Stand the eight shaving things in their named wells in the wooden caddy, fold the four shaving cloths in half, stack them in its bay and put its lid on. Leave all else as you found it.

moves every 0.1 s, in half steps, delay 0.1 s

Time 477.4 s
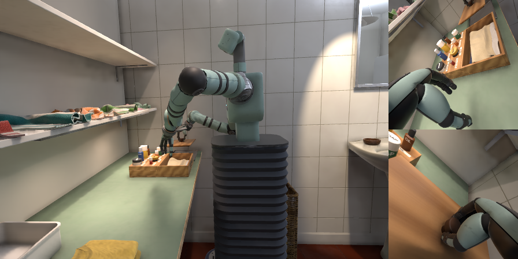C508 R474585681500600500407500535011t514527603i516553605m503547605e565565665 L466572529500600500556500417052t512493605i518428606m503428606e500494448

R500494470502500501500
R500494459502498501500
R501494448502498501500i498481492
R501496441502498501500
R501494441503498502500
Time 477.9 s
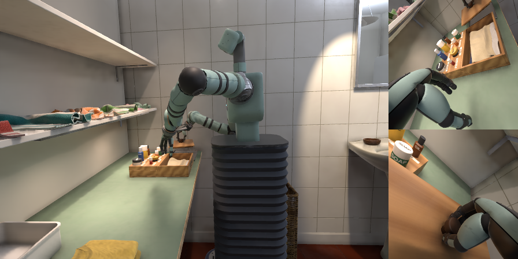C508 R474585671500600502406499535011t512527603i517553605m504547605e565568660 L466572529500600500556500417052t512493605i518428606m503428606e500494448

R501494441503498502500
R499496440502496501500
R498496442
R498496442
R498496442502498501500
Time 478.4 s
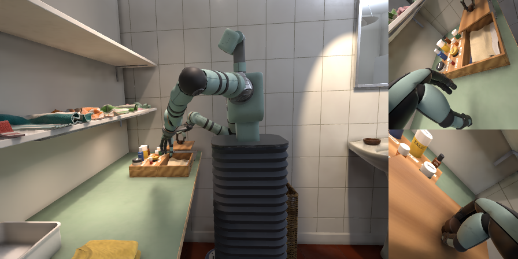C508 R474585656499600504405498533010t513527603i515553605m504547605e564571653 L466572529500600500556500417052t512493605i518428606m503428606e499494448

R498498442
R498498442
R498498442t499521492m500496498
R498498442
R498498442e484502487
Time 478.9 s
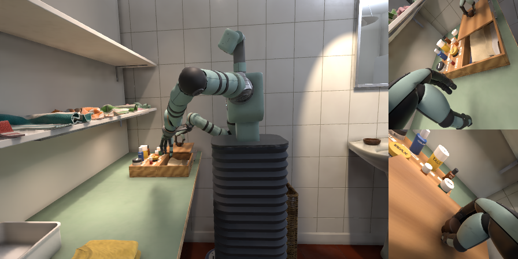C508 R473586638498600505405497532010t513527603i515553605m503547605e561575641 L466572529500600500556500417052t512493605i518428606m503428606e500494448

R498498442500498500500e481500496
R497498443e481502489
R498498442e479500493
R498498442e476498494
R497500443500498500500e474498497
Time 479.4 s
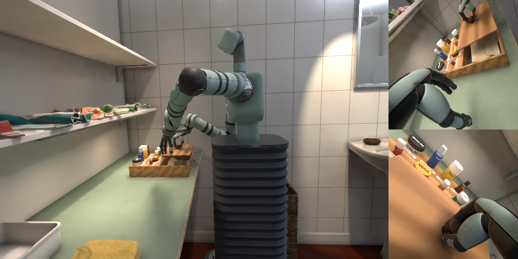C508 R472586622498600505405497531010t513527603i515553605m503547605e555575640 L466572529500600500556500417052t512493605i518428606m503428606e500494448

R497504448e476500494
R500508454t498520492i502481492e481500494
R500508463e480498503
R499508472e486496501
R500504484500500500500
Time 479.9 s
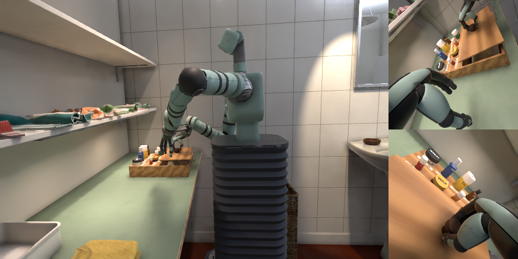C508 R471589609498600506405497531011t511527603i516553605m503547605e551575639 L466572529500600500556500417052t512493605i518428606m503428606e500494448

R503500490
hold
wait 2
Rt502520492
hold
R501498503
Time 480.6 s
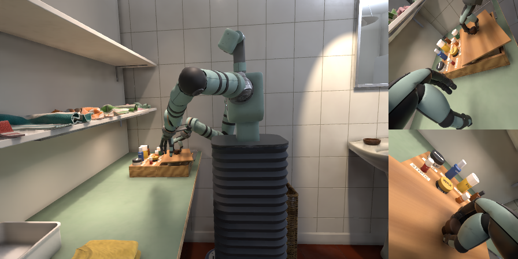C508 R471590607498600506405497531010t510527603i516553605m503547605e550574638 L466572529500600500556500417052t512493605i518428606m503428606e500494448

hold
R501496503
hold
Rt503520492
hold
hold
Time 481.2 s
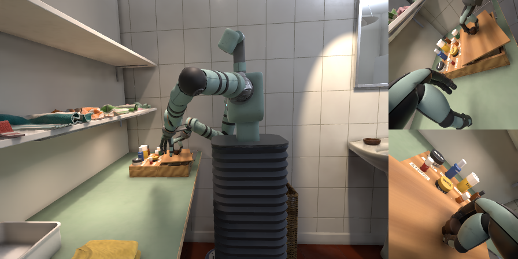C508 R470590607498600506405497531011t510527603i516553605m503547605e550574639 L466572529500600500556500417052t512493605i518428606m503428606e500494448

R502496501500502500500
R502496501500504500500e496500503
R503496502501504503500e493498508
R502496501501506503500e493498505
R503498499500508500500e493498501
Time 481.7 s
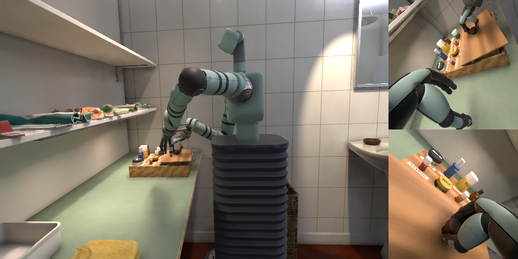C508 R470591607498600506406496533011t510527603i516553605m503547605e549574639 L466572529500600500556500417052t512493605i518428606m503428606e500494448

R503498499500508500500e496500495
R502498501500508500500t504520493
R502498501500508500500
R502498501500508500500e494500499
R502498501499508502500e490498506
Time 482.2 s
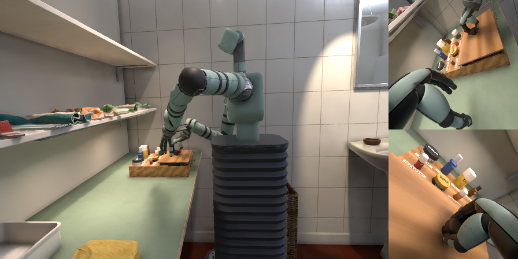C508 R470591607498600507409496541011t511527603i516553605m503547605e548574638 L466572529500600500556500417052t512493605i518428606m503428606e500494448

R502498501499508502500i500480492m500497499e494498503
R502496501500506500500
R503496499500504500500
R503496499500504500500
hold
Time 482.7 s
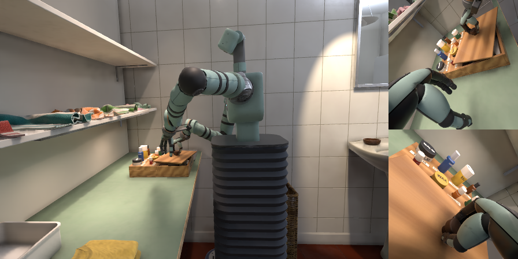C508 R470592607498600506411496546010t513527603i513553605m503546605e547574637 L466572529500600500556500417052t512493605i518428606m503428606e500494448

R503496502t500521492i503479491m501498499
hold
R502496501
Ri498483493
hold
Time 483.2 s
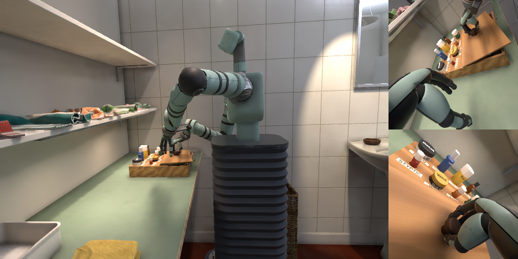C508 R470592607499600507412496547009t508528602i521552605m503547605e547574637 L466572529500600500556500417052t512493605i518428606m503428606e500494448

Rt506519493m500497499
Rt506519493i497482492
R503498502
R503500502
R502500501
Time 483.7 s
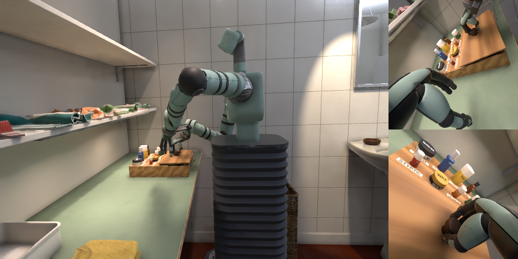C508 R471592607499600507412496547009t510527603i519553605m503546605e547574637 L466572529500600500556500417052t512493605i518428606m503428606e500494448

R502500501
hold
R503500502t503510497i499490497m500499500
Rt499500500i500499500m500499500
Rt500499500i500501500m500501500
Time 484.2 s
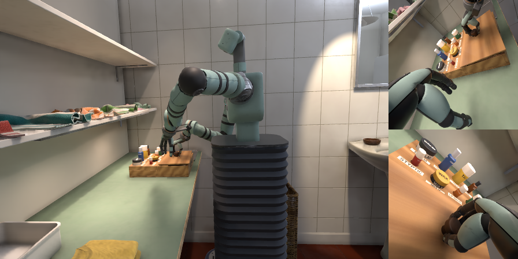C508 R471593607498600507412496547010t510527603i519553605m503546605e548574638 L466572529500600500556500417052t512493605i518428606m503428606e500494448

Rt500498500i500501500m500502500
Rt500498500i500502500m500503500
Rt500498500i500502500m500503500
Rt501490501i499509500m500510499
Rt502487501i499512500m500514500
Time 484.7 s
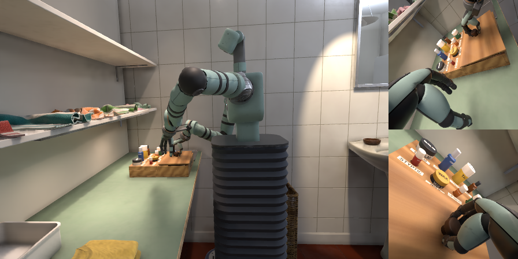C508 R471593607499600506412496547016t510524603i519556605m503549605e548574638 L466572529500600500556500417052t512493605i518428606m503428606e500494448

Rt503486501i499508500
Rt503488501i499502500
Ri500498500
Rt502494500
Rt502497500
Ri500499500
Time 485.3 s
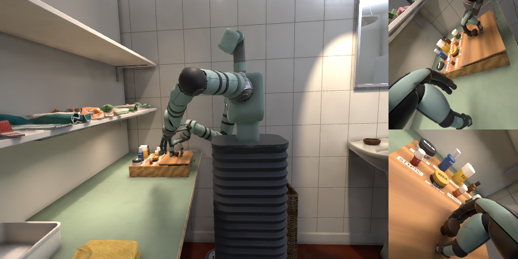C508 R471593607499600506412496547042t513509604i518564605m503563605e548574637 L466572529500600500556500417052t512493605i518428606m503428606e499494448

Rt501500501
Rt501501501
Rt501502501
Rt500505500m501501500
R502498501t500507499i499496499m501498499
R502496501t500512498i499494499
R502492501t499502500i500502500m500501500
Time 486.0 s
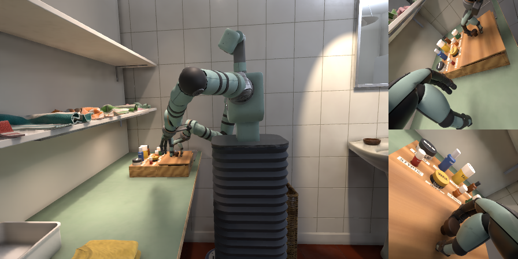C508 R471593607499600506412496547036t514514605i518561605m504562605e548574637 L466572529500600500556500417052t512493605i518428606m503428606e499494448

R502490501
R502492501497498501500
R500492500497496501500
R500494500498496499500m500501500
R499494502497498498500
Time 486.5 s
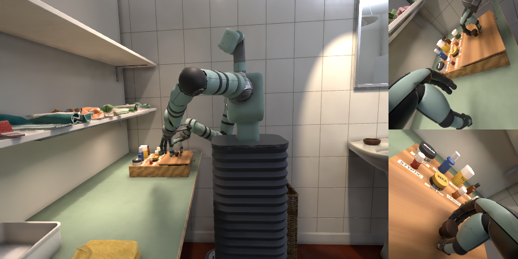C508 R470591607499600505411496545037t513514605i518564605m504564605e547574637 L466572529500600500556500417052t512493605i518428606m503428606e500494448

R499494502496498500500
R502494501496496500500
R502494501
R501496503498498499500
R500496500498496499500
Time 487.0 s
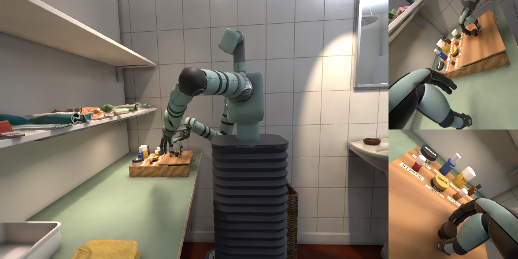C508 R470590607499600502410499543038t513514605i518564605m504564605e547574638 L466572529500600500556500417052t512493605i518428606m503428606e500494448

R500496500498496499500
R501496503497498501500
hold
R502496501498500499500
hold
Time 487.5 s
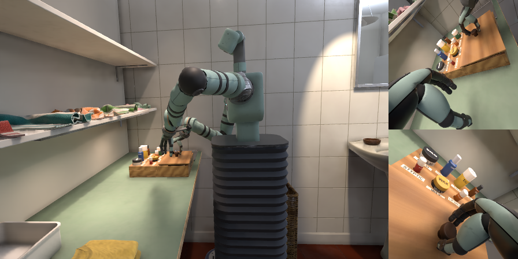C508 R470590607500600500409500541038t513514605i518564605m504564605e547574639 L466572529500600500556500417052t512493605i518428606m503428606e500494448

hold
hold
Rt500506500i500496500m500495500
hold
Ri500496500m500495500
Rt500505500i500496500m500495500
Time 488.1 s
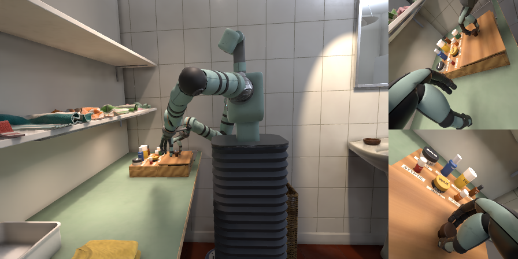C508 R470590606500600500409500541030t513518605i518561605m504560605e547574638 L466572529500600500556500417052t512493605i518428606m503428606e500494448

Rt500500499i500496500m500495500
Ri500496500m500495500
Ri500496500m500495500
Rt500503500i499500500m500499500
Rt500508499i500498499m500499499
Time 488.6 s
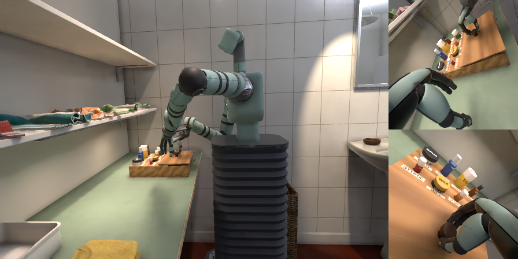C508 R469590606500600500409500541025t513518604i518557605m504555606e547574638 L466572529500600500556500417052t512493605i518428606m503428606e499494448

Rt501513498i500496499m500498499
Rt501514497i500494498m500496498
Rt501511498i500494499
Rt500508498i500495499
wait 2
R502496501m500497499
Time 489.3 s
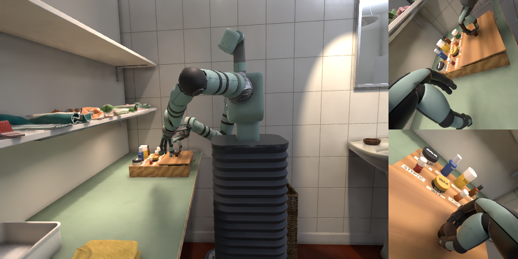C508 R470590606500600500409500541023t513520604i518556605m503556605e547574638 L466572529500600500556500417052t512493605i518428606m503428606e499494448

R502494501
R502492501
R502490501
Rt501511498i499494499m500496499
R502496501500502500500t500508498i499496499m500497499e495500504
R503496502500504500500t500509498e493498508
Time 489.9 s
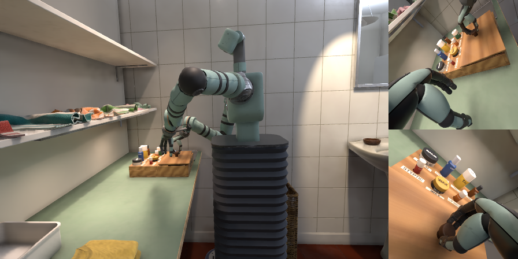C508 R470589606500600500409500541022t513521604i518556605m503556605e547574638 L466572529500600500556500417052t512493605i518428606m503428606e500494448

Rt500508499e493498508
R502496501500504500500
Rt501509498i500495499m501496499e493498505
R504496500499504502500t501508498
hold
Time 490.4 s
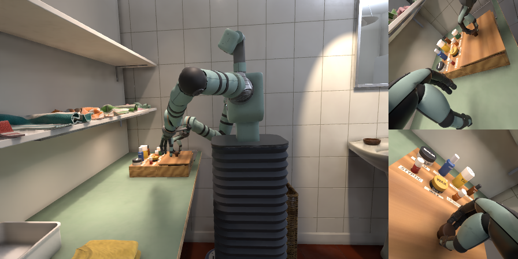C508 R470589606500600500410500545022t512521604i518557605m503556605e545573639 L466572529500600500556500417052t512493605i518428606m503428606e500494448

R502498501500502500500
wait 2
Rt501506499i500497499m500497499
Rt500502500i500499500m500499500
Rt500499500i500501500m500501500
Rt500499500i500501500m500502500
Rt500498500i500502500m500502500
Rt500498500i500503500m500503500
Rt500495500i500506500m500507500
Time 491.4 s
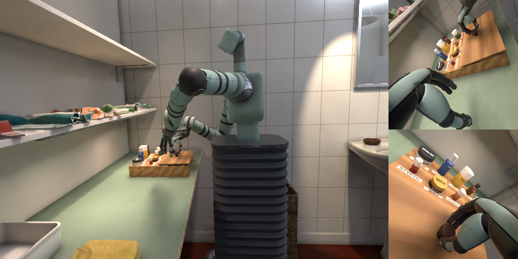C508 R470589606500600500411500545027t512519605i518558605m504558606e545574639 L466572529500600500556500417052t512493605i518428606m503428606e500494448

hold
Rt501497500
hold
hold
R502502501500498500500
R502506501
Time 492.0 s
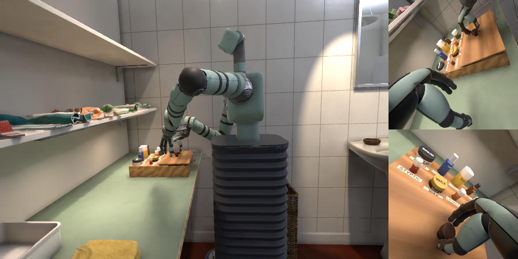C508 R470589606500600500411500545037t513515605i518564605m504565606e545574639 L466572529500600500556500417052t512493605i518428606m503428606e500494448

R502508501500498500500
R501510503500496500500
R501508503
R502506501499498502500
hold
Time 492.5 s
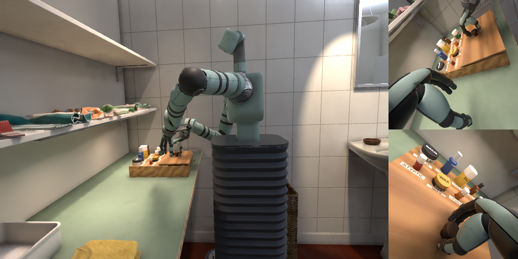C508 R470592606500600500410500543037t513515605i518564605m504565606e545573641 L466572529500600500556500417052t512493605i518428606m503428606e500494448

hold
R502498501
hold
Rt500504500i500497500m500496500
Rt500506500i500495500m500494500
Rt500506500
Rt500505500i500495500m500494500
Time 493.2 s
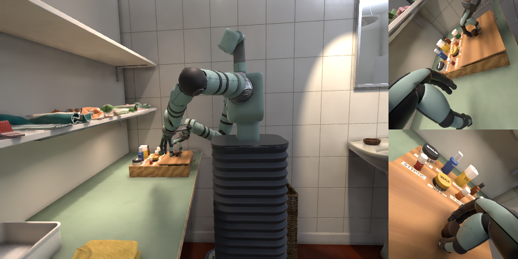C508 R470592606500600500409500542030t513518605i518560605m504561606e545573642 L466572529500600500556500417052t512493605i518428606m503428606e500494448

Rt500505500i500495500m500494500
Rt500499500i500495500m500494500
Rt500499500i500495500m500494500
Ri500495500m500494500
Ri500499500m500494500
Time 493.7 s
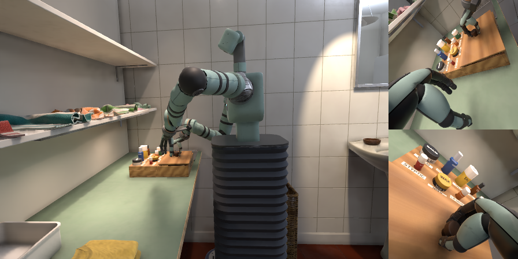C508 R470592606500600500409500542020t513520605i518554606m504552606e545573642 L466572529500600500556500417052t512493605i518428606m503428606e500494448

hold
Rt500507499i499496499m500498499
Rt501513497i499492498m500497498
Rm500497497
Rt501512497i500492498m500495497
hold
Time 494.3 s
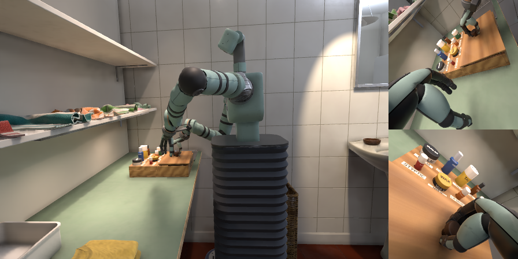C508 R470593606500600500409500542016t513522604i518551605m503550606e545573642 L466572529500600500556500417052t512493605i518428606m503428606e500494448

hold
Rt500510498
hold
R502494501
hold
R503494499
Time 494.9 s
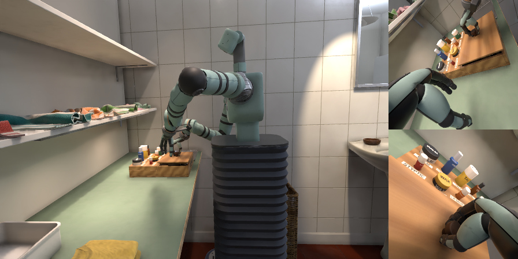C508 R470593606500600500409500542014t513523604i518550605m503550605e545573642 L466572529500600500556500417052t512493605i518428606m503428606e500494448

hold
hold
hold
R502496501501500498500
R502498501
R502500501502500501500
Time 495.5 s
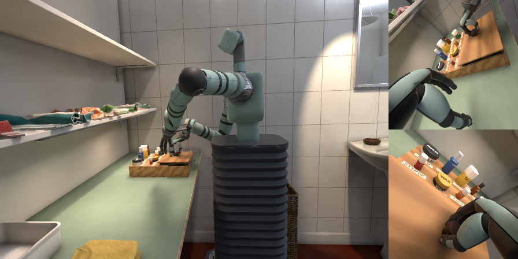C508 R470593606500600501409500543014t513523604i518550605m503550605e545573642 L466572529500600500556500417052t512493605i518428606m503428606e500494448

hold
R502498501503500499500
R502500501
hold
R503498499502500501500
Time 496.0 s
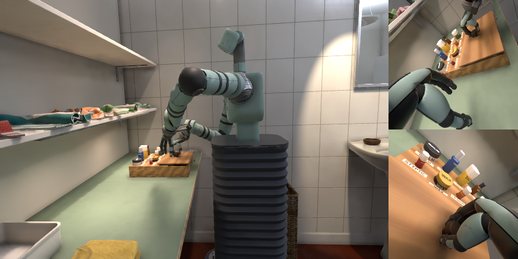C508 R470594606501600503409499542014t513523604i518550605m503550605e545573641 L466572529500600500556500417052t512493605i518428606m503428606e500494448

R503498499
R502498501503502499500
R502500501
R503500499502500501500
R502498501502500501500
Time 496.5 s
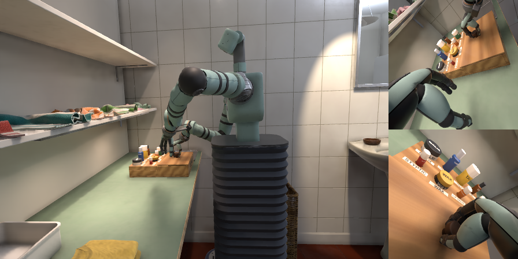C508 R470595606501600505410498543014t513523604i518550605m503550605e545573641 L466572529500600500556500417052t512493605i518428606m503428606e500494448

R502498501
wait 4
R502500501
hold
Rt499511497m501495499
Rt500512496i499492497
Rt500514496m501494498
Ri499491496
R503500502i499492497
R503502502
R503504502
hold
